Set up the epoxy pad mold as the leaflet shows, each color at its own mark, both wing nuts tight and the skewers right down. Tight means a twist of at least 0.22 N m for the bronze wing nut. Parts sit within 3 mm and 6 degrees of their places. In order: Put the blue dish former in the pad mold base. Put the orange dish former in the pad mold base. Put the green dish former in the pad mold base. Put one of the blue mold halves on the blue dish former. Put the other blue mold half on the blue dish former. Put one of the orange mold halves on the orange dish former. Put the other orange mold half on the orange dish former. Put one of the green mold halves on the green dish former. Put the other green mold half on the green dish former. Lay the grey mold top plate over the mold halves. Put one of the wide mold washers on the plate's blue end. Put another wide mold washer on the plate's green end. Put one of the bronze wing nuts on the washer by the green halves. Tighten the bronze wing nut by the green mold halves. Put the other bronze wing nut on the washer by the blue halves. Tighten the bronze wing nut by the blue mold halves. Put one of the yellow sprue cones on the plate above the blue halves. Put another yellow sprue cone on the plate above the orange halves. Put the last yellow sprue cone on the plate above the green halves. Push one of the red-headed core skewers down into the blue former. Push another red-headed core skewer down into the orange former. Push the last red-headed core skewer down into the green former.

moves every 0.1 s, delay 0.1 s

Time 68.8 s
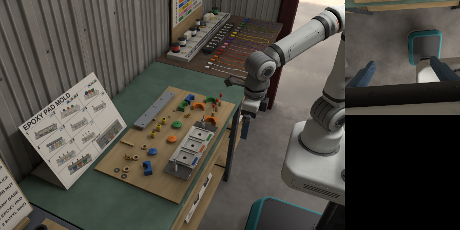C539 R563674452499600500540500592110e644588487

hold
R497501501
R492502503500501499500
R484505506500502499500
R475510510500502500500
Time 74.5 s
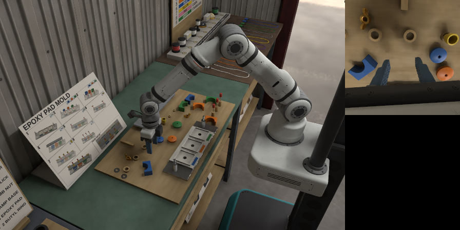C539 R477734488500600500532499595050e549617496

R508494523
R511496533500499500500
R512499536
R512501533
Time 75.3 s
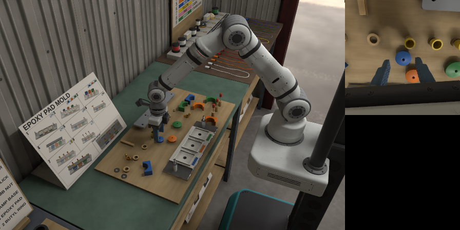C539 R483734506500600500531500595050e552613505

hold
hold
R500503500
R501507500
R501511500
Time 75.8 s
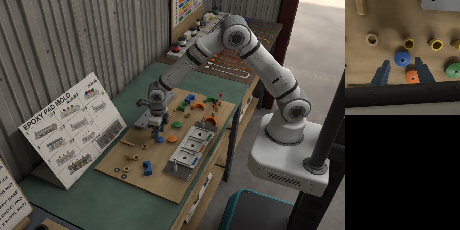C539 R483735506500600500531500595050e552614505

R501513500
R500510500
R500506500
hold
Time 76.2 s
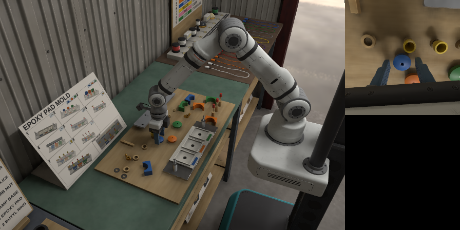C539 R483740506500600500531500595050e550616505

R500501500
R500500500500499500480
hold
hold
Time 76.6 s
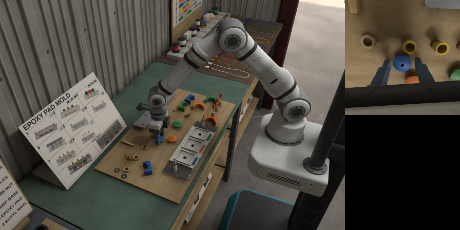C539 R483740506500600500530500595039e549616505

hold
hold
hold
R500500500500500500494
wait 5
R501493500
R503486497500498500500
R511478488500492500500
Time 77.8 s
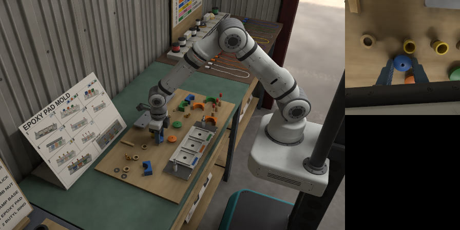C539 R484738506500600500530500595035e551615505

R520475478500484500500
R528480469500477500500
R533489463499473500500
R536496460499471500500
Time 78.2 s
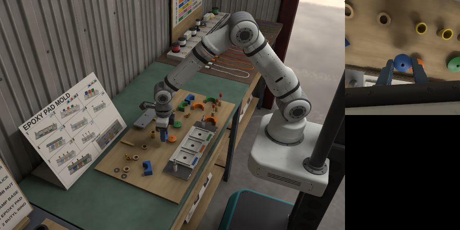C539 R493730496500600500505500600035e561607500

R536499461500471500500
R533501465500474499500
R527503470500478499500
R518505479499485500500
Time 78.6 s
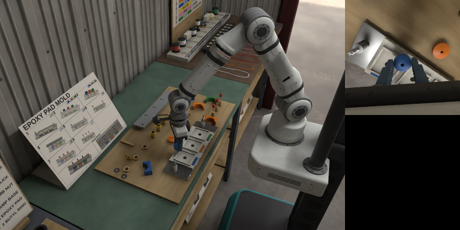C539 R507730481500600500467500594035e568602493

R512506487499491500500
hold
hold
R500500500500500500500
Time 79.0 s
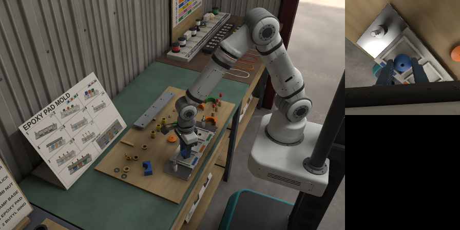C539 R511732476500600500456500590035e569602491

hold
hold
R500502500
R499504499
R499506499
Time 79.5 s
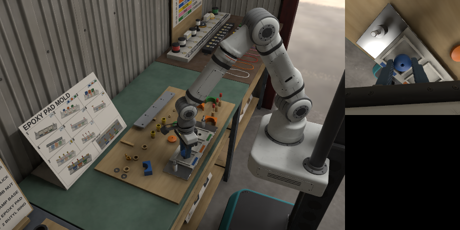C539 R511732476500600500456500590035e568603491

R499506499
R500505500
R500504500
R500504500
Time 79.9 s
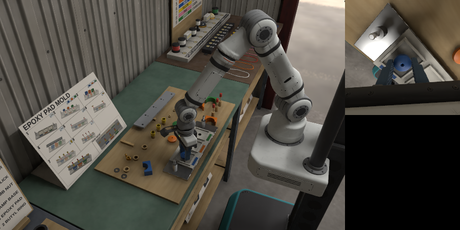C539 R511735476500600500456500590035e567604491

R500504500
R500504500
R501504500
hold
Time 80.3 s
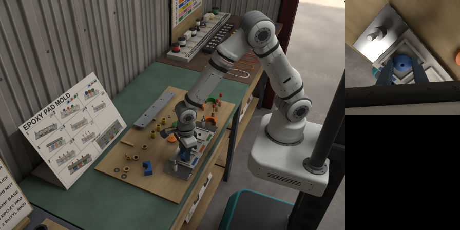C539 R511736476500600500456500590035e566604490

hold
R500500500
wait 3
R500500500500500500514
R500500500500500500505
hold
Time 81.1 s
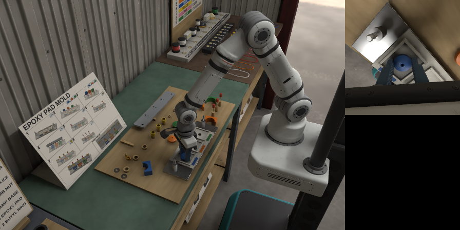C539 R511737476500600500456500590040e566604490

hold
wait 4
R500495500
R500489503
R495486513
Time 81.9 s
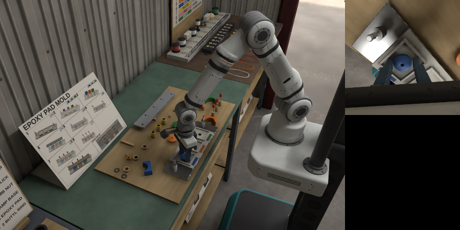C539 R511735476500600500456500590040e567603491

R489487525500500500514
R484492535500501500500
R483496539
R482499541500501500500
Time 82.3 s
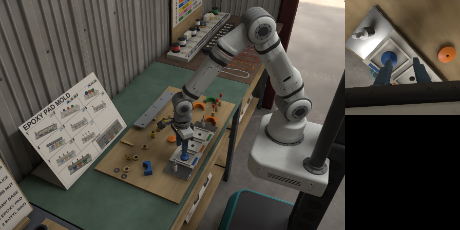C539 R506731487500600500457500590050e566603497

R482501541
R484504537501501500500
R487506530501501500500
R491507520
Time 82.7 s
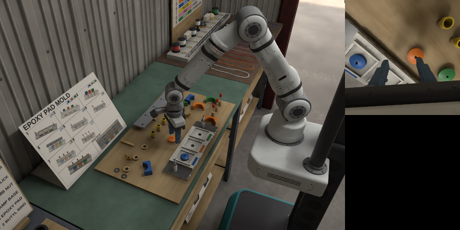C539 R499732503500600500458500591054e562606504

R495507511
R498504504
hold
hold
